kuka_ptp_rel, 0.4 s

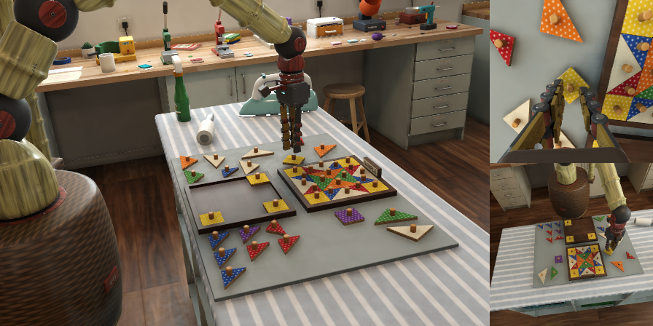R joints -41 37 22 69 0 51 6, 562 464 65, 0 -1 -100, 57 -82 1, 23. Torso joints 243. Base. Camera 684 -797 597, -19 89 -42, 98 17 -7

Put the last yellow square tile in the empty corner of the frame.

PTP_REL {A1 -0.07, A2 1.24, A3 0.55, A4 -0.37, A5 -0.01, A6 -1.31, A7 0.08}
